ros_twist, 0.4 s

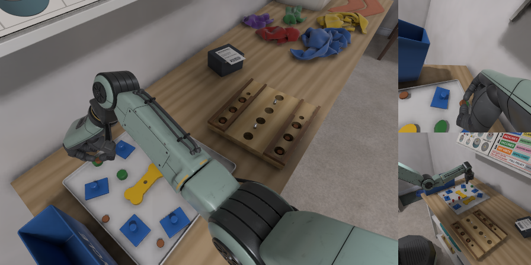R 790 98 78, 1 0 -100, 71 71 1, 3, tips 22 39 129, 24 69 131, 8 52 83, -14 50 74. Base. Camera 362 101 573, 47 -42 -78, -69 -72 -3

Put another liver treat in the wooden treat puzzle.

twist: {linear: {x: -0.110, y: -0.199, z: 0.017}, angular: {x: -0.01, y: 0.01, z: -0.16}}
gripper: {position: 0.000}
thumb: {thumb_x: 0.000, thumb_y: 0.000, thumb_z: 0.000}
index: {index_x: 0.000, index_y: 0.000, index_z: 0.000}
middle: {middle_x: 0.000, middle_y: 0.000, middle_z: 0.000}
ring: {ring_x: 0.000, ring_y: 0.000, ring_z: 0.000}
cmd_vel: {linear: {x: 0.000, y: 0.000}, angular: {z: 0.000}}
